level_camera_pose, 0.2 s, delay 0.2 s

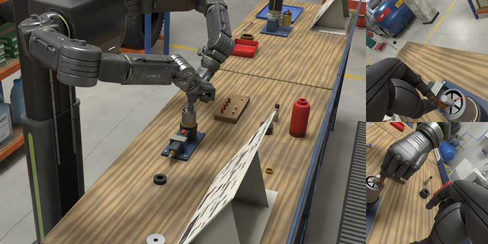R 76 713 1379, 7 99 16, 66 -16 74, 38, tips 12 4 105, 12 73 105, 5 37 62, -8 34 55, -18 33 50. L 61 765 1514, -4 100 -3, 70 5 72, 0, tips 13 -34 104, 14 -46 106, 6 -37 56, -8 -35 50, -18 -34 45. Base. Camera 920, 2 49 87, 100 -4 0
R519678595507599516566484574038t500500500i500500500m500500500r500500500l500500500 L515691628496600497570505572000t500500500i500500500m500500500r500500500l500500500 B500500500

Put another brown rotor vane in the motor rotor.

Rm500500499r500500499 L515692628492600496571508570000t501495498i501506498
